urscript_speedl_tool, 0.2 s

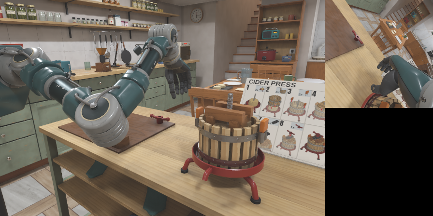R 47 168 768, 11 99 -4, 34 0 94, 54, tips 15 12 125, 21 81 126, 4 81 126, -12 81 121, -27 83 109. Base. Camera 414, -1 28 96, 100 3 0

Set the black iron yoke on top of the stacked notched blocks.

speedl(in_tool([0.228, 0.070, 0.042, -0.03, 0.05, -0.36]), a=5)
rq_move(112)
set_thumb([0.000, 0.000, 0.000])
set_index([0.000, 0.000, 0.000])
set_middle([0.000, 0.000, 0.000])
set_ring([0.000, 0.000, 0.000])
set_little([0.000, 0.000, 0.000])
set_base([0.000, 0.000, 0.00])
